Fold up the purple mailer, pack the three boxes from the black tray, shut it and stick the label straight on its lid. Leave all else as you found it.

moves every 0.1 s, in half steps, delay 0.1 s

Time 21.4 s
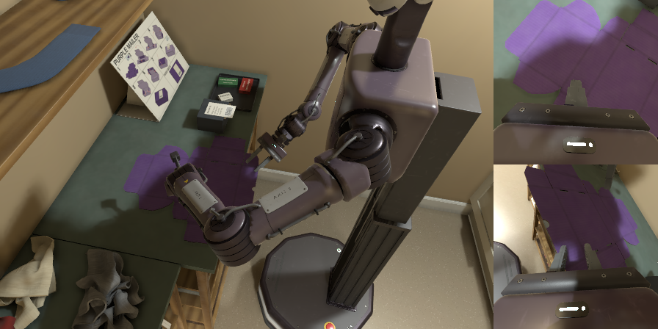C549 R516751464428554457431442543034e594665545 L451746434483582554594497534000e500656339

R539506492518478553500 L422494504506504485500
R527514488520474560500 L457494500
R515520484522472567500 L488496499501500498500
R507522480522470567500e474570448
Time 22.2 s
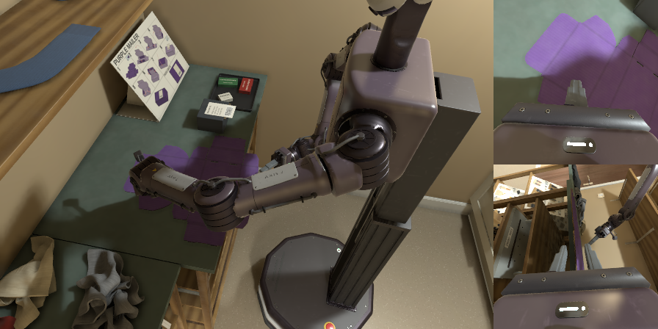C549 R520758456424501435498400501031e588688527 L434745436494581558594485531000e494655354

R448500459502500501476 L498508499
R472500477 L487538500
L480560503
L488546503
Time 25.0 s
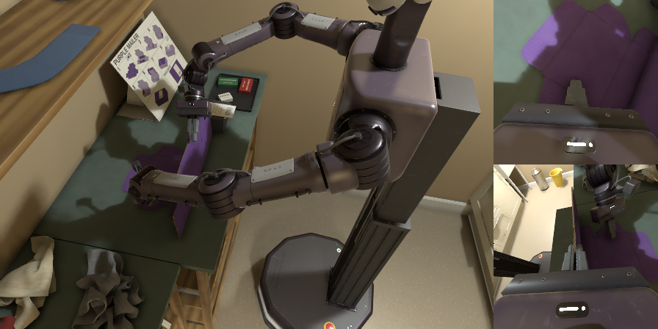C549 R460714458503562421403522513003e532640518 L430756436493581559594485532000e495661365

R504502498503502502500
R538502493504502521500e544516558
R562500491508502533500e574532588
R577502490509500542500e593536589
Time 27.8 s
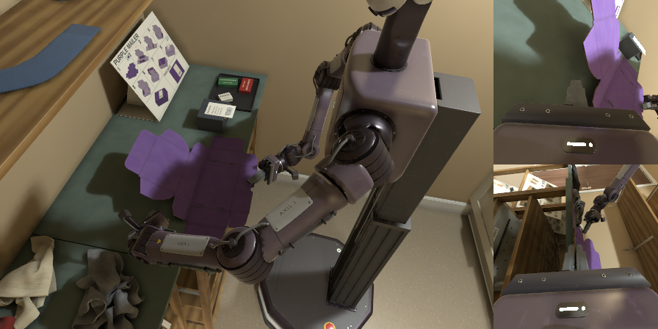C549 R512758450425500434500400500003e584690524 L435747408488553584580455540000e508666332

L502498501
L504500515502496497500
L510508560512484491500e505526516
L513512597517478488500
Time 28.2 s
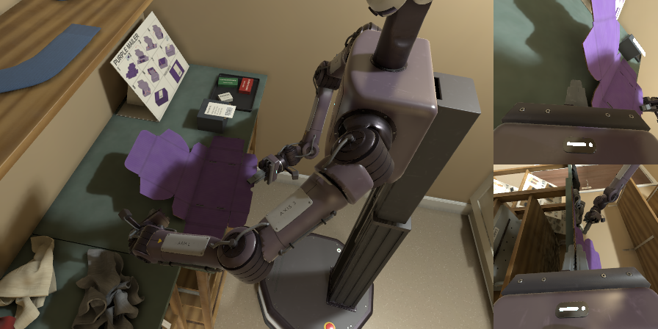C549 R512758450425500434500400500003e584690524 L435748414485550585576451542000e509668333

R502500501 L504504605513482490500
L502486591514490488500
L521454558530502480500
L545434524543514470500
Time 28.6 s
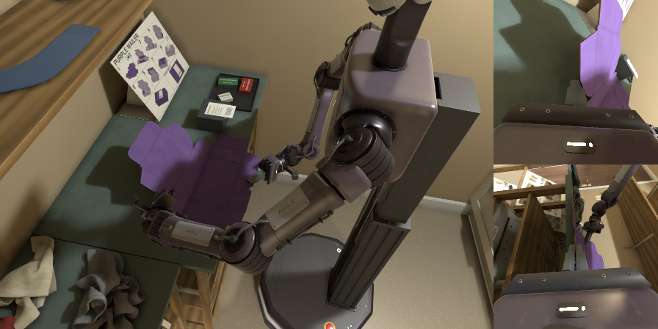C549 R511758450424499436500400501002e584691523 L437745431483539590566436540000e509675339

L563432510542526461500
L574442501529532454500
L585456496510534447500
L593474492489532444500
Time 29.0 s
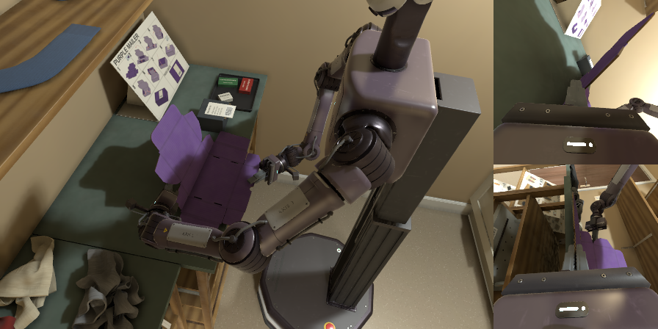C549 R512758450424499435500400501003e584691523 L451733431512521597545412513000e507672340

L591490488469518452500
L594512488450506463500e514474448
L583536489442492477500e520480447
L560550493440484490500
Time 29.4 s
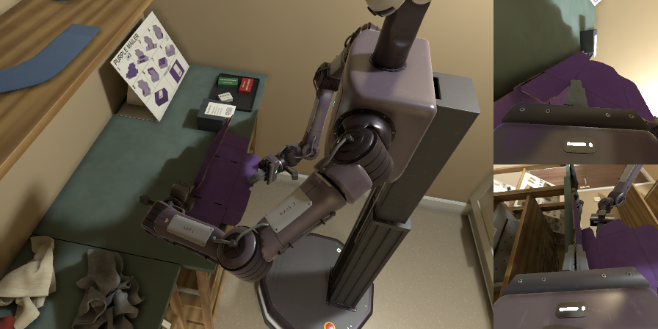C549 R511758450424499434501400501003e584691523 L468736428524545586520411541000e510667330

L536558495448482499500
L518552499460484503500
L512532501479492502500
hold
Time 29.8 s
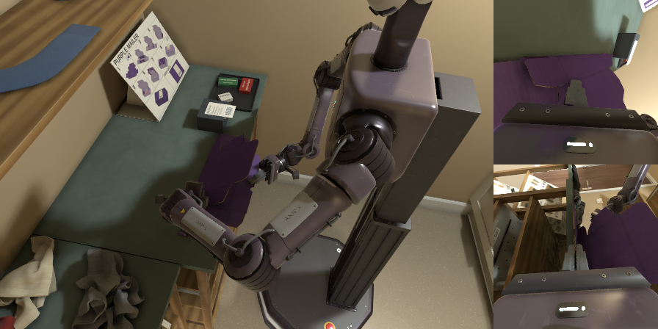C549 R512758450425500433500400500003e584690524 L472745428514568572514427566000e511666328

hold
hold
hold
hold
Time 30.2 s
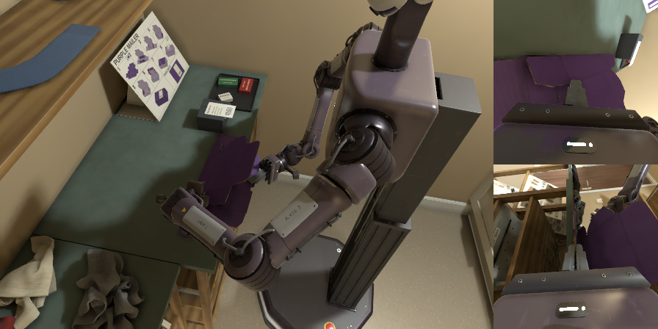C549 R512758450425500433500400500003e584690524 L472745428514568572514427567000e511667328

hold
hold
L507506500
hold
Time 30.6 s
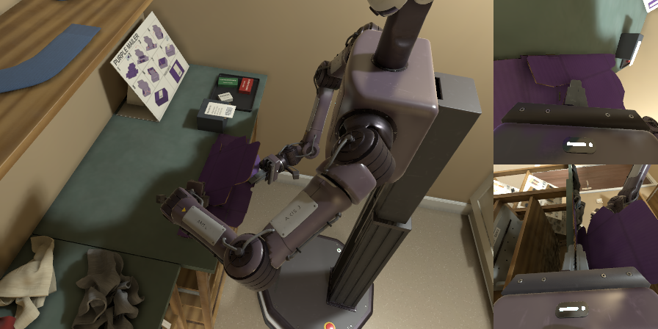C549 R512758450425500433500400500003e584690524 L472745428514568572514427567000e511667328

hold
L507506500
hold
hold
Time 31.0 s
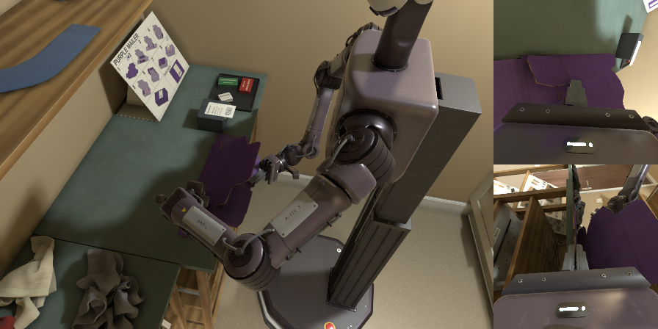C549 R512758450425500433500400500003e584690524 L472745428514568572514427567000e511667328

L502474501521510496500
L493444502544520495500
L474438505556522502500
L454446505558520509500
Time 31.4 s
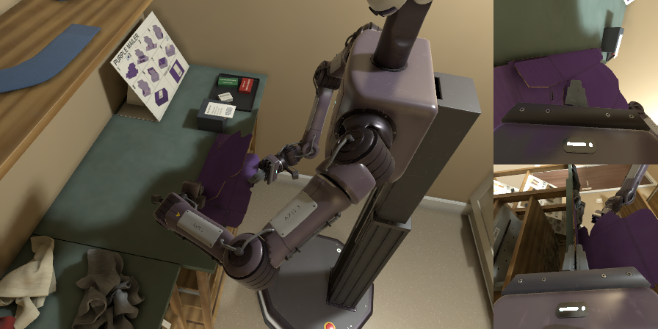C549 R512758450425500433500400500003e583690524 L469736428524547585520412543000e510667330

L440464507553510520500
R502496501500502497500 L429480512544500528500
R500490500496502479500 L430498510532488537500
R499484502493500460500 L433506510520480540500
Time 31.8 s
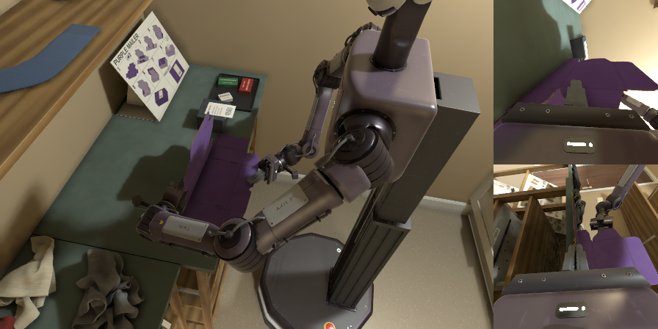C549 R511757450425504434493400502003e583688527 L454732431519521596539409512000e506671340

R499480502493498450500 L462508504508484526500
R497482500494498448500 L487502500503494510500
R496484499494500448500
R494486501494500445500
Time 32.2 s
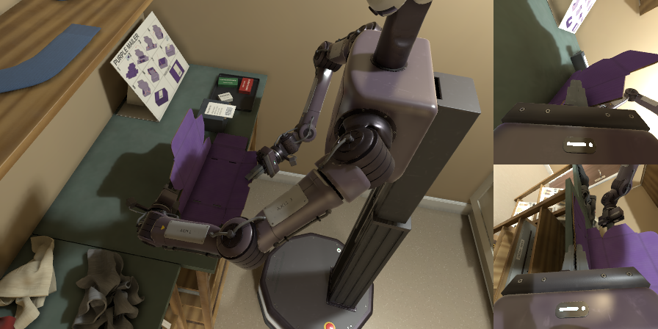C549 R510753450431527433457410508003e583675537 L449733431511518598548413511000e507673342

R492484501494498445500e482444531
R490486503495498446500
R490488500495498446500
R489492502495498446500
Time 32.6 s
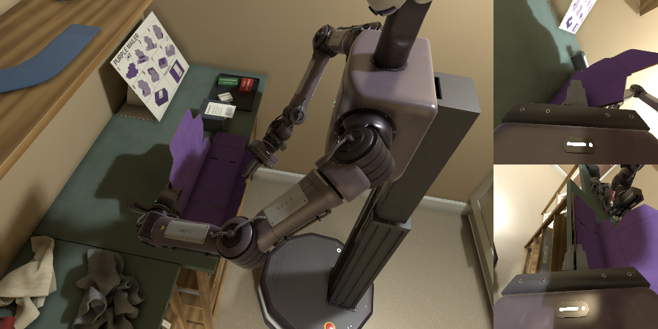C549 R508750451443544431430430512003e580667542 L449733431511518598548413511000e507673342

R489492502495498446500
R488494499496498445500 L500498493498500499500
R488498486497500450500 L491502456489500492500
R486500472500500457500 L479508417478502483500
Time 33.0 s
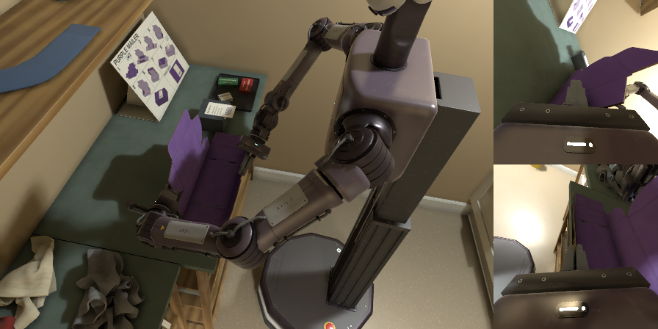C549 R504747451463557427409462516003e575661543 L449733430511519597547413512000e507673342

R486502462500500460500e436502475 L474510398474502478500
R484502461497502460500e436506469 L474512401472502477500
R486502462497502460500e440506467 L480518413462496477500
R486500465498502463500 L488524429455488476500
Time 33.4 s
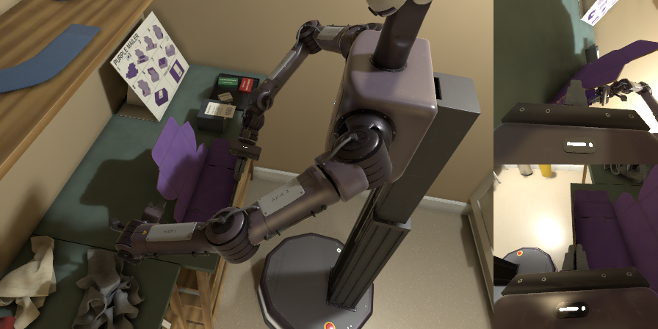C549 R500747442481563424402494519003e562662538 L442737407516541590530411535000e501662341

R492500477500500477500 L496532442451484476500
L500530453454484478500
L504516475472490487500
hold
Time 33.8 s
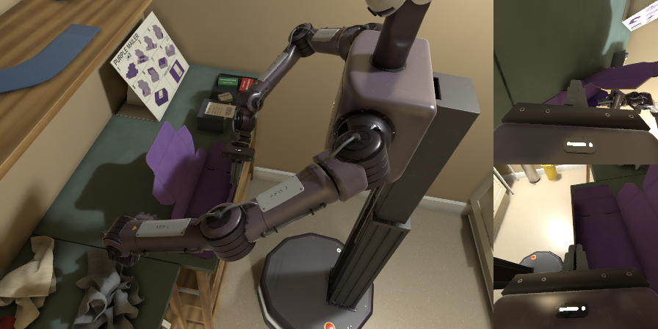C549 R499747440486563424402503520003e558663535 L441743396515564576512423562000e500658340

L504498501497500500500
hold
hold
hold
hold
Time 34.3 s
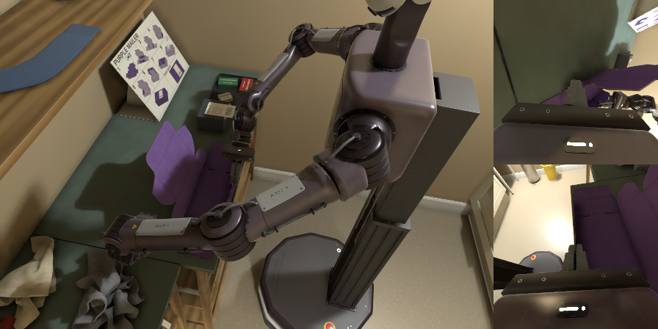C549 R499747440486563424402503520003e558663535 L441743396515564575512424563000e500657340

hold
L506496502
hold
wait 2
L522532527495496514500e525518466
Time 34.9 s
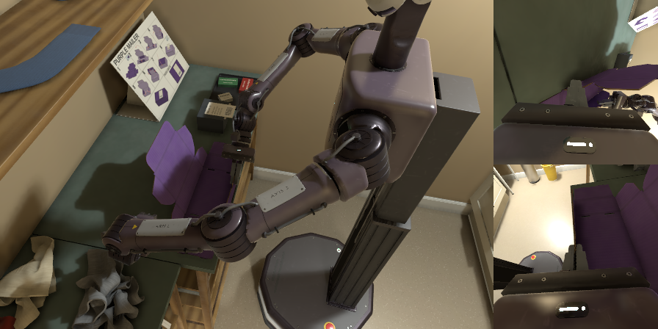C549 R499747440486563424402503520003e558663535 L441743397515564575512424563000e500657339

L539562552488490529500e550538437
L552544541491488528500e559532432
L563498512496490519500e558504426
L574478501488492513500e551482428
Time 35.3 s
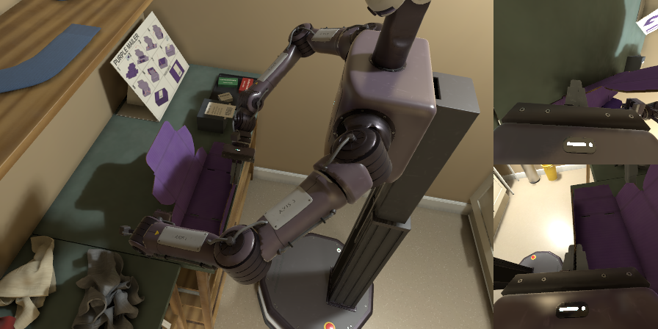C549 R499747440486563424402503520003e558663535 L450752404499570571520430569000e512662323

L580478513471492518500
L570482537460490523500
L552484561456490525500
L523490577464490528500
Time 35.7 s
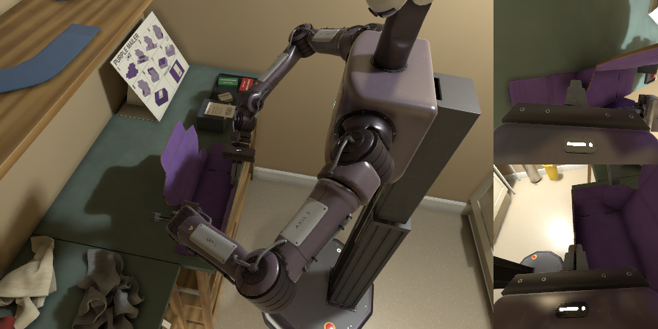C549 R499747439488563424402503519003e557663535 L465747408483583553524451584000e516659317

L493498580476490532500
L475506571490492530500
L466514552498494526500e482526544
L470514530501498518500
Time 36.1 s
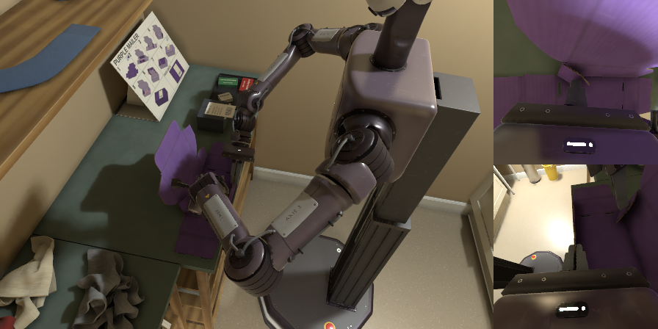C549 R499747440487563424402503519003e558663535 L463748424462584539526470592000e511666328

hold
L512486487499502494500
L541454456498504476500
L556434435497504470500
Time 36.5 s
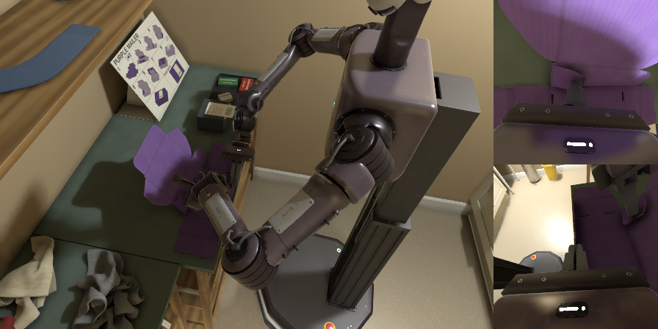C549 R499747440487563424402503519003e558663535 L462747424461584539527470592000e511663325

L559434427498504473500
L568456429497504478500
L584488431496504479500
L596510432497504480500e543466452
